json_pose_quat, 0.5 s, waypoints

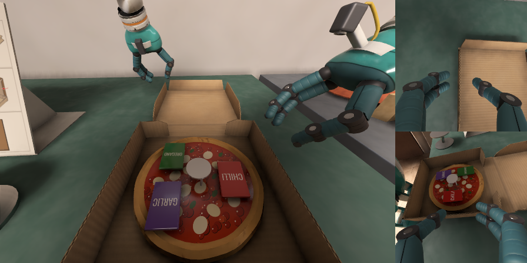R 372 -150 106, -9 67 -74, 99 -1 -13, 54, tips 0 -36 145, 12 35 146, -12 35 146. L 670 123 99, 43 -8 -90, -4 -100 7, 41, tips 0 30 145, 12 -29 147, -12 -29 147. Base. Head -1 38. Camera 194 -1 233, 79 -1 -62, -1 -100 0
{"right": {"position": [0.372, -0.150, 0.106], "rotation": [0.294, -0.680, -0.638, -0.210], "gripper": 0.054, "thumb": [0.000, -0.036, 0.145], "index": [0.012, 0.035, 0.146], "middle": [-0.012, 0.035, 0.146]}, "left": {"position": [0.670, 0.123, 0.099], "rotation": [0.040, 0.975, -0.011, 0.219], "gripper": 0.041, "thumb": [0.000, 0.030, 0.145], "index": [0.012, -0.029, 0.147], "middle": [-0.012, -0.029, 0.147]}, "base": [0.000, 0.000, 0.000], "head": [-0.015, 0.667]}

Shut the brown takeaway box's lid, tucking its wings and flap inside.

{"right": {"position": [0.372, -0.140, 0.075], "rotation": [0.299, -0.678, -0.637, -0.211], "gripper": 0.055, "thumb": [0.000, -0.037, 0.145]}, "left": {"position": [0.670, 0.121, 0.064], "rotation": [0.039, 0.976, -0.012, 0.216], "thumb": [0.000, 0.029, 0.146], "index": [0.012, -0.028, 0.147]}}
